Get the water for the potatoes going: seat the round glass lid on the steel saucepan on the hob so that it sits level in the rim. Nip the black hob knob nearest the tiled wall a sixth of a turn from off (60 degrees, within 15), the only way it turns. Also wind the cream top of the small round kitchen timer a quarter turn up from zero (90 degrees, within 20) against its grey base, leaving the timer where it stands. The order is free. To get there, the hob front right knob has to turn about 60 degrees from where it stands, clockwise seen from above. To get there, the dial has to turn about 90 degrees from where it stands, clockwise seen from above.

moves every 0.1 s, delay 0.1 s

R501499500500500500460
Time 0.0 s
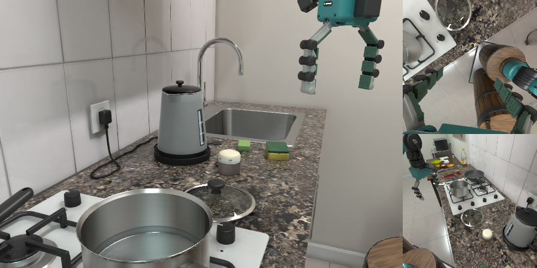C517 R555518386500600500591500541116

R496503503500498500460
R488509508500495500460
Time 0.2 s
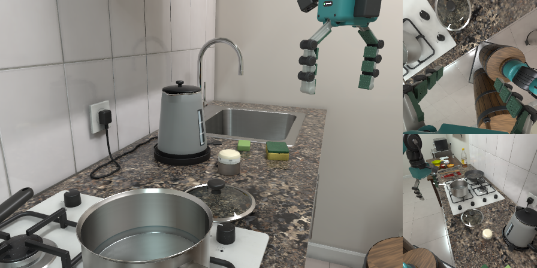C517 R555519387500600500591500541116

R477516514500490500500
R468522519500486500460
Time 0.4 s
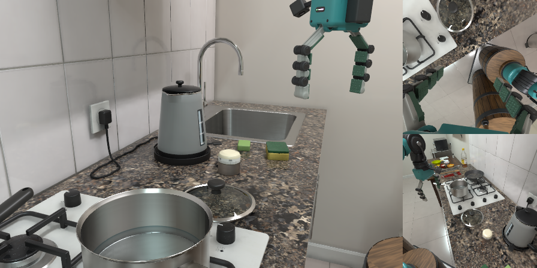C517 R552521389500600500589500546111

R463527522500485501461
R462528524501484501500
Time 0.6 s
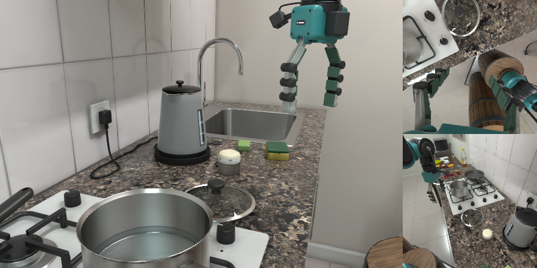C517 R544527394501600499583500555087

R461528525501483501500
R461528524501483500500
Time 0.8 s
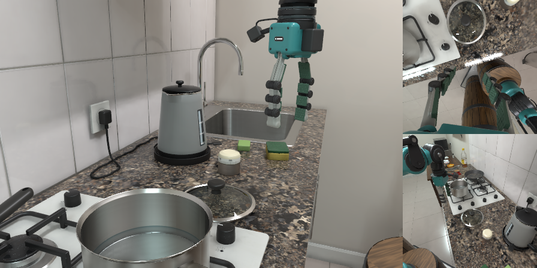C517 R534535401500600500574500567068

R461528524501484500500
R462528524500484501500
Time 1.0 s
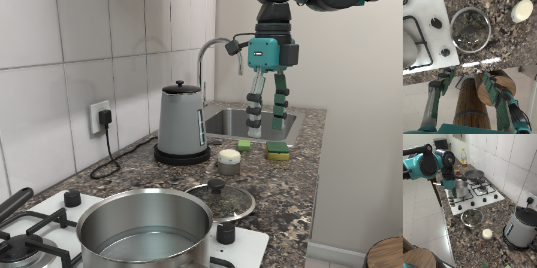C517 R528539405501600500567500574068

R463529524500484501500
R465530522501484501500
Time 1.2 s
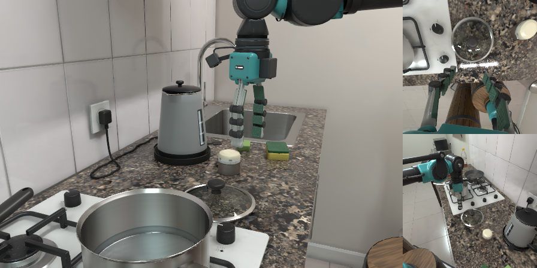C517 R520546410500600499558501581068

R470530519501485501500
R477528515501488501500
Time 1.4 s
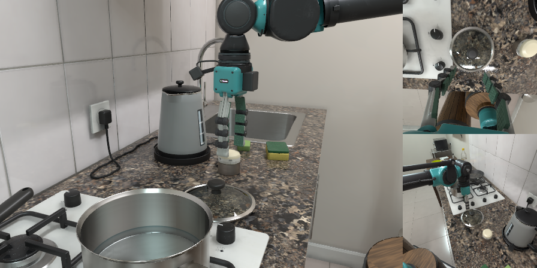C517 R512553415500600500548500588068

R486523509500491500500
R494517504500493500500
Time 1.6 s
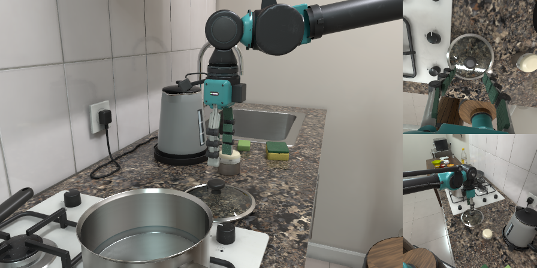C517 R507559418500600500540500591068

R499510501
hold
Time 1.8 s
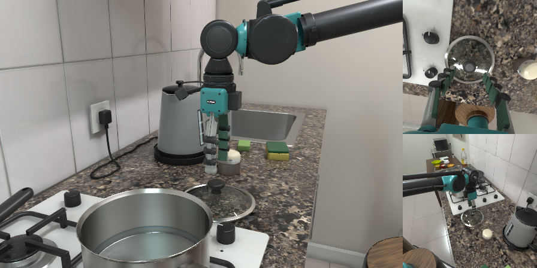C517 R506563419500600500536500593068

hold
hold
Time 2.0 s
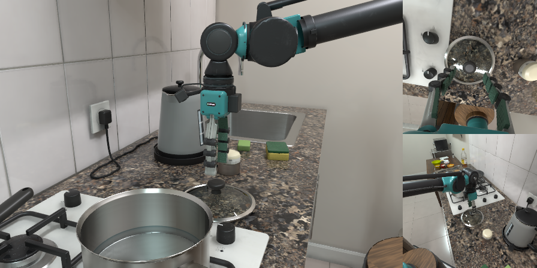C517 R506563419500600500536500593068

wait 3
R502498500
R503497500
hold
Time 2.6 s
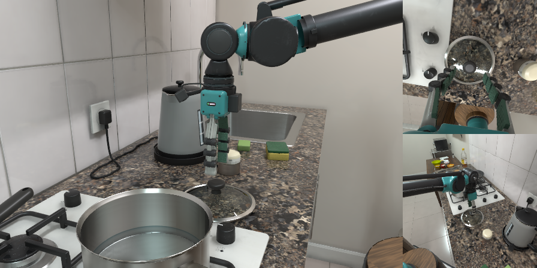C517 R506563418500600500536500593068

hold
R501500500
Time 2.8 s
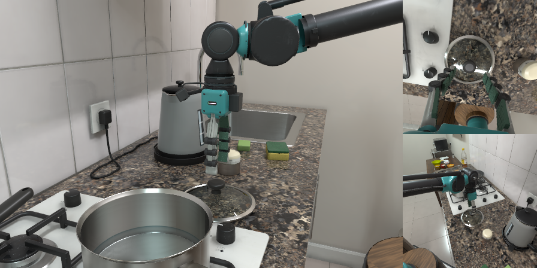C517 R507563419500600500536500593068

R501508500
R501516500
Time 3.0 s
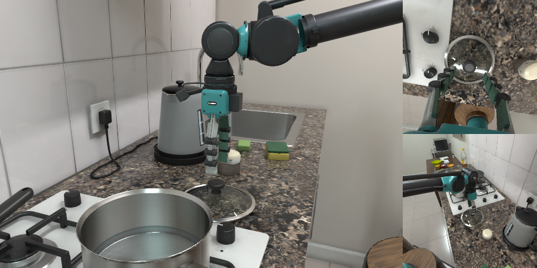C517 R507563419500600500536500593068

R501520499
R501520499
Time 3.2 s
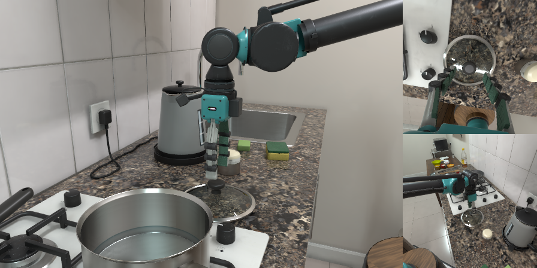C517 R507567419500600500536500593068

R501515500
R501510500
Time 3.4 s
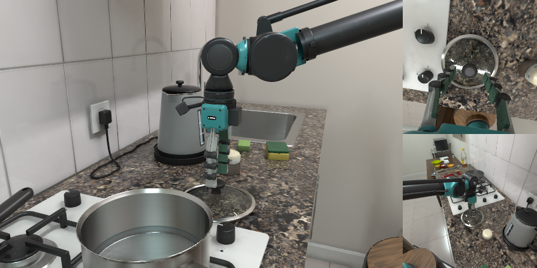C517 R507572418500600500536500593068

hold
R501500500
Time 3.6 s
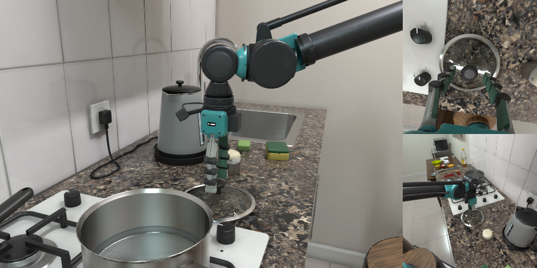C517 R507574418500600500536500593068

R501498500500499501460
R501499500500499501460
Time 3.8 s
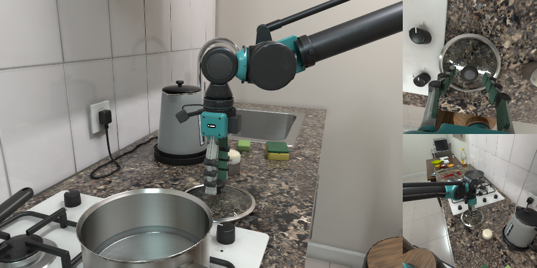C517 R507574418500600500536500593068

R502499500500500500460
hold
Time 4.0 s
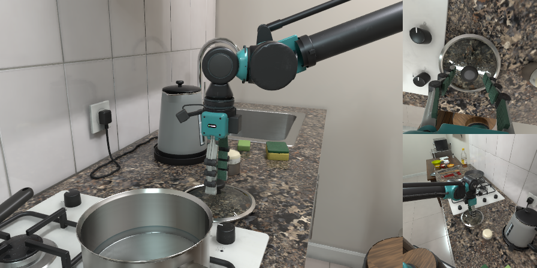C517 R507575418500600500535500594065

R501498500500500500460
R501498500500500500460
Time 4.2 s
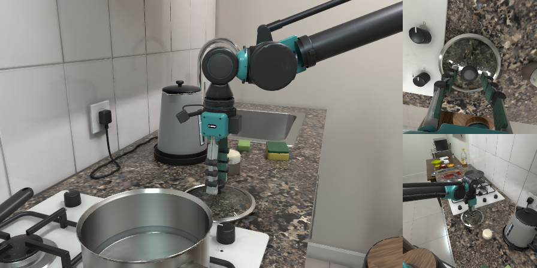C517 R507575418500600500536500593050

R501498500500500500460
hold
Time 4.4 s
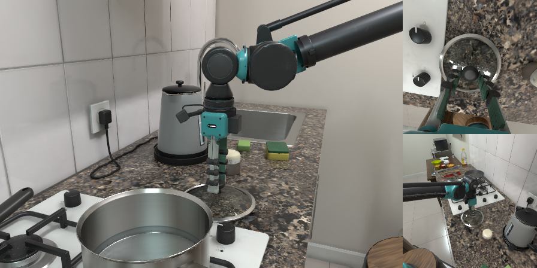C517 R507574418500600500536500593039

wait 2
R501488500
R501475499
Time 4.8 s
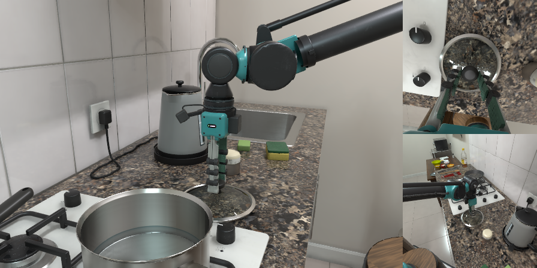C517 R507574418500600500536500593039

R500462494500496500500
R498454488500492500500
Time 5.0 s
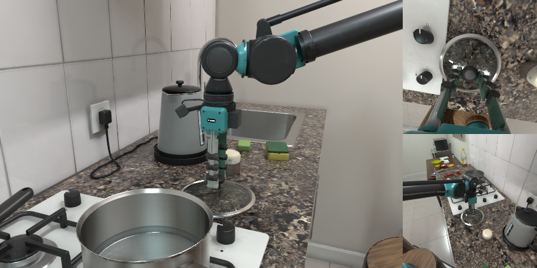C517 R506570418500600500536500593039

R495452481501490500500
R493454474500489501500
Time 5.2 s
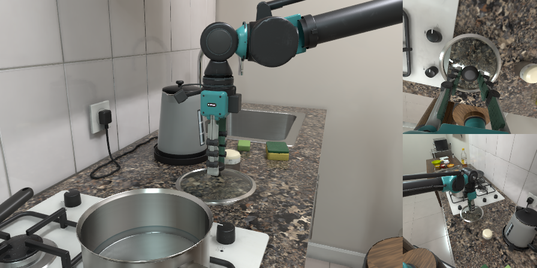C517 R506561416500600500530500595039

R492458469500489501500
R491460466500489500500
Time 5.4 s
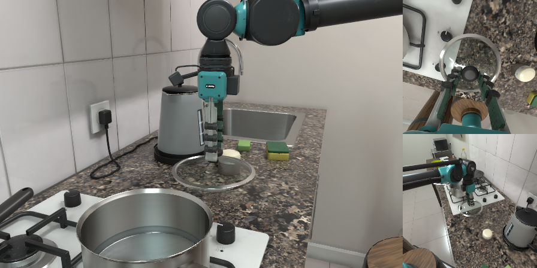C517 R504551411500600500522500597039

R489463463500489500500
R488466460499489500500
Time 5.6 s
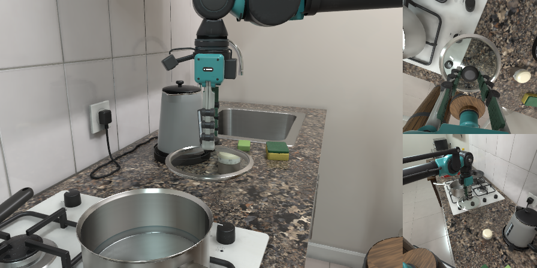C517 R501541402500600501512499599039

R488471458499489501500
R488476455499488501500
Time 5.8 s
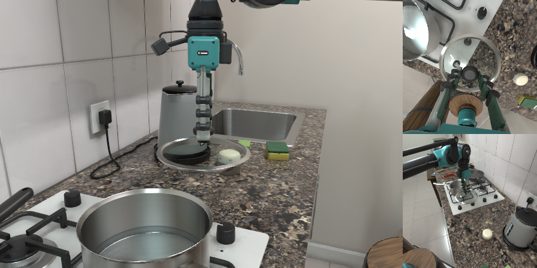C517 R498536395500600501506499600039

R487482453500488500500
R485487451500489500500
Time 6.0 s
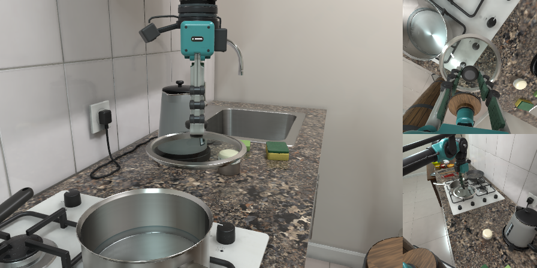C517 R495531386500600500497500600039

R485492450499489500500
R485495451499489501500
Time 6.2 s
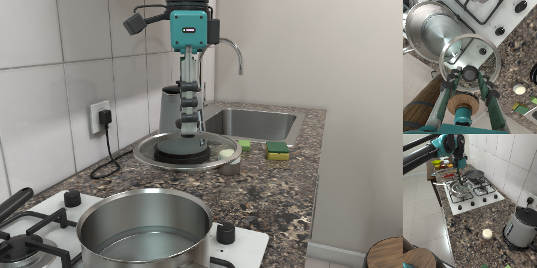C517 R492528375500600501489499599039

R486498452499489501500
R487501453499490500500
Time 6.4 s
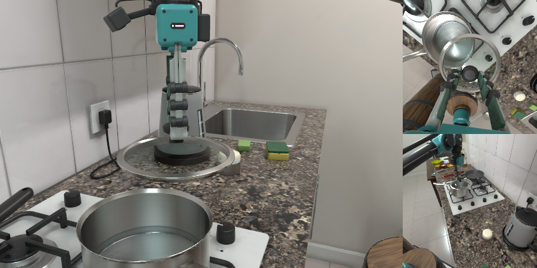C517 R488527365500600501481499598039

R488505460500491500500
R491507468500492500500
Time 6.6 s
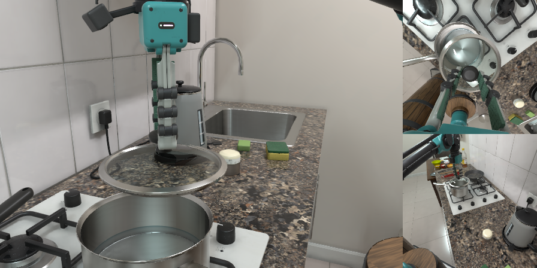C517 R484528355500600500473500596039

R495509481499494501500
R498509490499497501500
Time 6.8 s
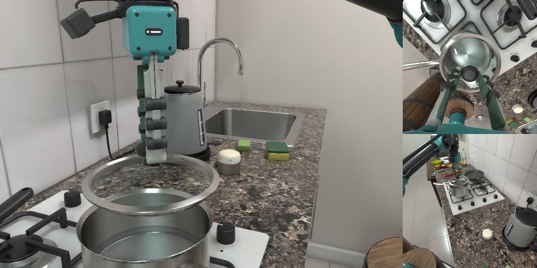C517 R482530348500600501467499594039

hold
R501499499500499500500
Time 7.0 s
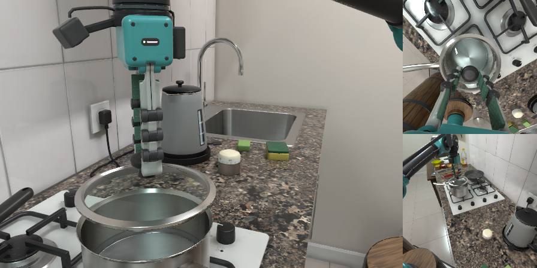C517 R481532345500600500465500594039

hold
hold
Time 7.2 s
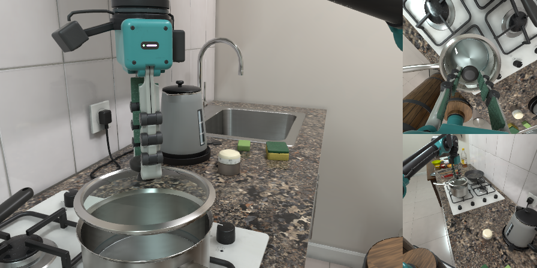C517 R481533345500600500464500593039

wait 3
R501498501
hold
hold
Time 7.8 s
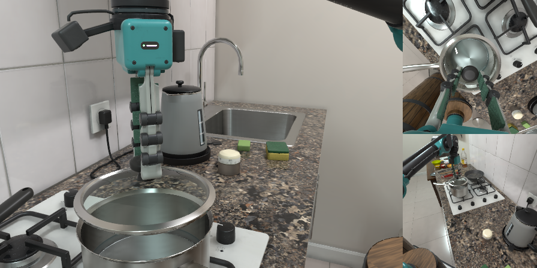C517 R481533345500600500464500593039

hold
R501502500
R501507500
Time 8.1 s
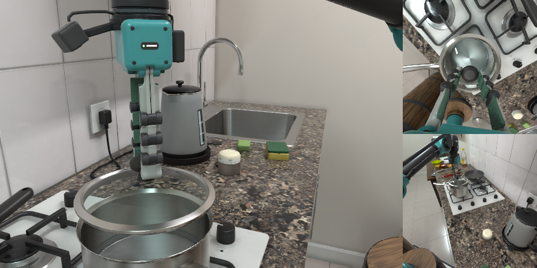C517 R481533345500600500464500593039

R501510500
R501510500
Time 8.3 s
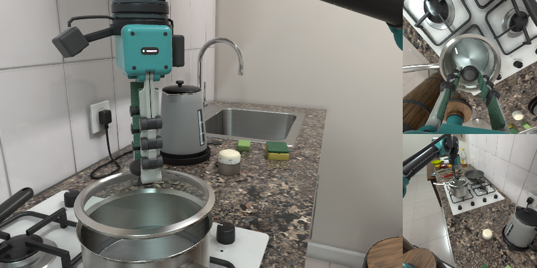C517 R481535345500600500464500593039

R501510500
R501508500
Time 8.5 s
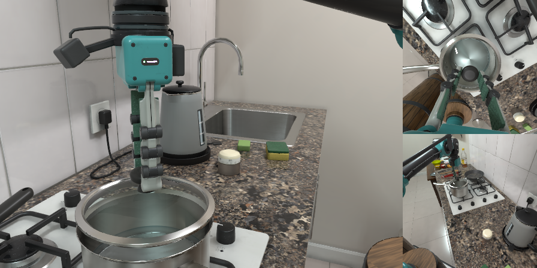C517 R481538345500600500464500593039

R501506500
R501503500
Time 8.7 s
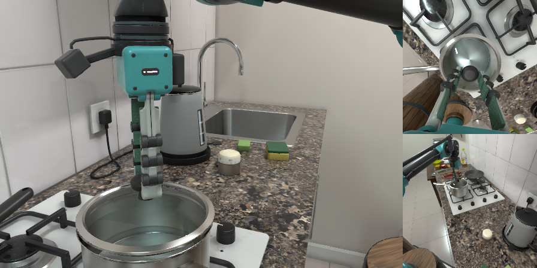C517 R481540345500600500464500593039

hold
hold
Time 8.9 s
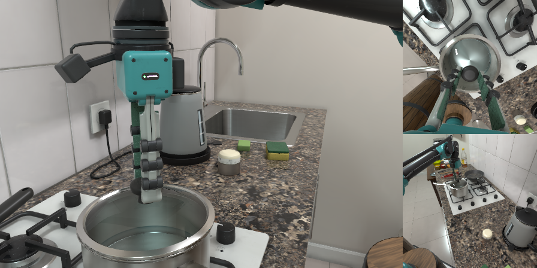C517 R481541345499600500464500593039

hold
hold
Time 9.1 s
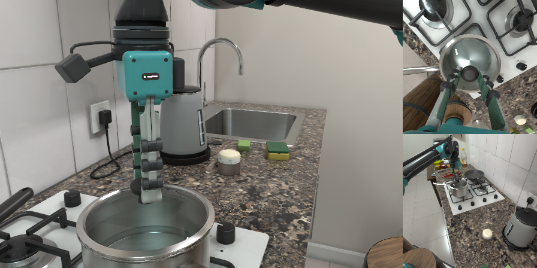C517 R481541345499600500464500593039

hold
R501498500500500500500
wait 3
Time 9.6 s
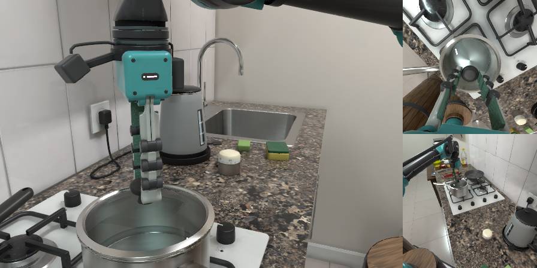C517 R481541345499600500464500593039

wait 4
R501498500500500500521
hold
hold
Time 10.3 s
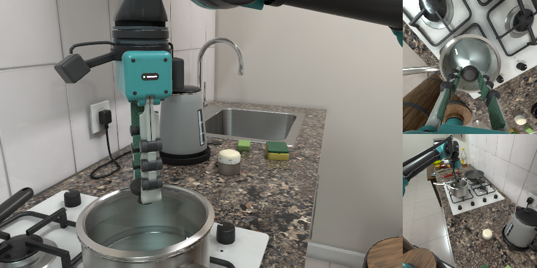C517 R480541345499600500464500593040

hold
hold
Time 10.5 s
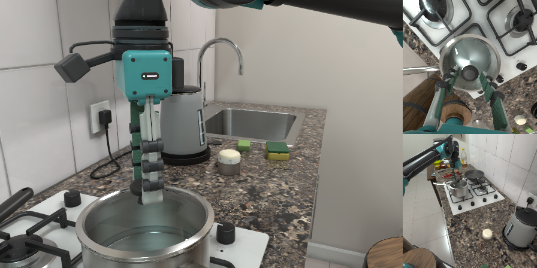C517 R480541345499600500464500593058

hold
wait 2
R502490501
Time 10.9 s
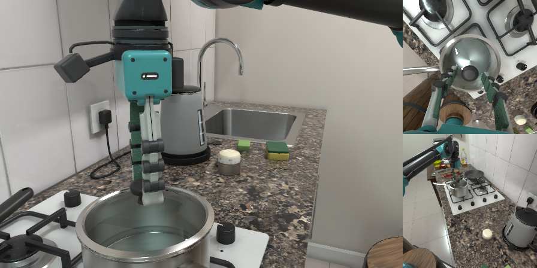C517 R480541345499600500464500593060

R500481504
R490480516
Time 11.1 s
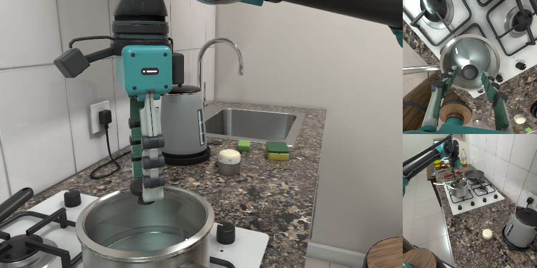C517 R481538345500600500464500593060

R480486529499500502500
R474497538498500503500
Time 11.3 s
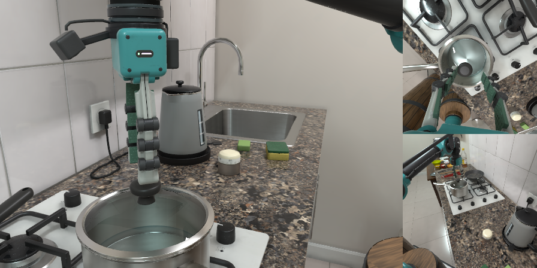C517 R477534350499600500464500593060

R472506540498500504500
R471513541499500504500
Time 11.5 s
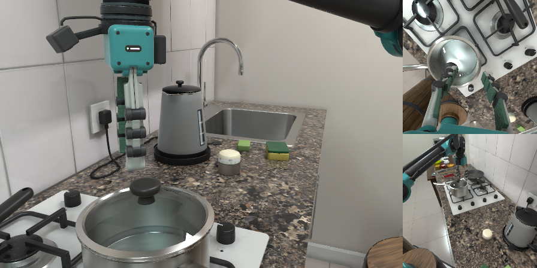C517 R472535358497600498464501593060

R472515541499499505500
R472515540499499505500
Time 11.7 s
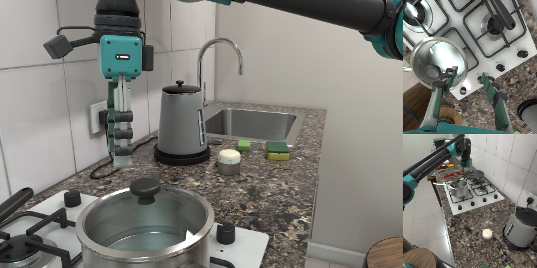C517 R466538367494600497463500593060

R472516539499500504500
R472518539499500504500
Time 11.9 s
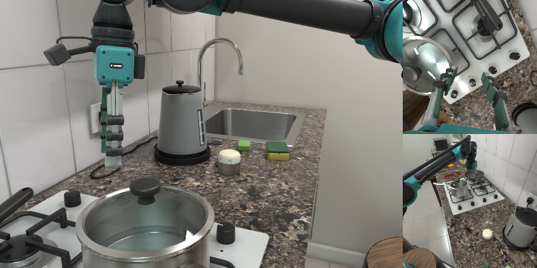C517 R460542376491600496463500593060

R473519539498499504500
R473519539498499505500
